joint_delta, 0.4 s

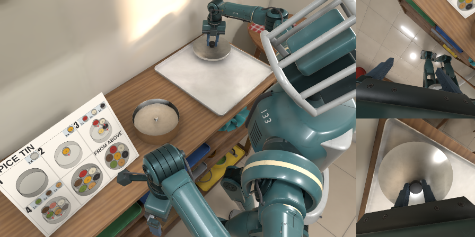R joints 71 71 -80 54 -91 80 -122, 440 -626 65, -1 -2 -100, -97 -26 1, 31. L joints 15 114 10 125 -56 97 -144, 286 350 332, 0 0 -100, 0 -100 0, 110. Torso joints 390. Base. Camera 171 582 1006, 22 -58 -79, -93 -36 0

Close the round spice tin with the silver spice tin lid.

R549531521678475577513490 B500500500
